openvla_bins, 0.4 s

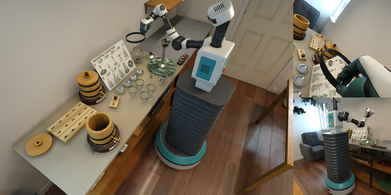R -25 -539 1397, -30 79 54, -73 18 -66, 0, tips 16 43 122, 24 53 125, 6 53 126, -10 43 56, -22 42 51. Base. Camera 1857, 3 -67 -74

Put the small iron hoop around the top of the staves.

129 127 129 128 128 128 0 128 128 128 128 128 128 128 128 128 128 128 128 128 128 128 128 133 132
